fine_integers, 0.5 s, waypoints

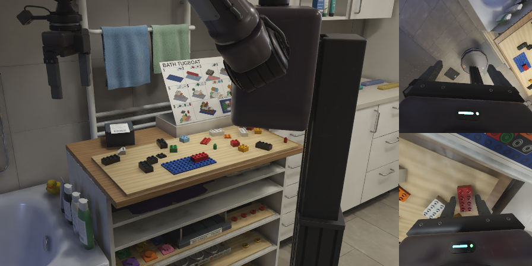R 156 -779 33, 0 0 -100, -32 -95 0, 46. L 470 208 424, 0 0 -100, 0 -100 0, 110. Base. Camera 29 937 618, 19 -92 -35, -98 -21 1
15610,-77912,3286,30976,-5082,2,4648,46981,20828,42430,-31404,-8,20,11000,0,0,0

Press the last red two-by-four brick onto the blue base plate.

15624,-77914,3230,30973,-5078,1,648,47010,20797,42419,-31404,-5,22,11000,-2,2,2
